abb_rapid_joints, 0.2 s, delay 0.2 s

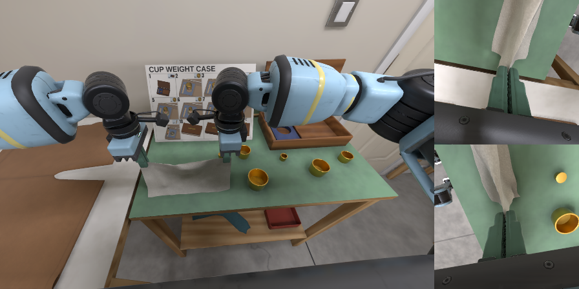R joints 121 22 -93 101 95 -89 -11, 470 -57 127, 0 0 -100, 100 -2 0, 2. L joints 122 42 -94 109 95 -89 -24, 474 181 125, -1 1 -100, -100 1 1, 2. Torso joints 417. Base. Camera 188 -7 484, 68 -6 -73, -8 -100 0
T_ROB_R: MoveAbsJ [121.3,22.5,-92.7,101.0,95.2,-88.5,-10.6], vmax, fine, tool0;
T_ROB_R: g_MoveTo 1.9;
T_ROB_L: MoveAbsJ [122.3,41.6,-94.4,108.7,95.2,-89.0,-23.6], vmax, fine, tool0;
T_ROB_L: g_MoveTo 1.9;
Set_torso [417.1];
Set_base [0.0,0.0,0.0];

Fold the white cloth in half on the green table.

T_ROB_R: MoveAbsJ [123.0,19.2,-91.2,86.5,96.6,-91.5,-21.6], vmax, fine, tool0;
T_ROB_R: g_MoveTo 0.0;
T_ROB_L: MoveAbsJ [124.6,35.6,-93.8,93.9,97.6,-91.5,-31.8], vmax, fine, tool0;
T_ROB_L: g_MoveTo 0.6;
Set_torso [415.1];
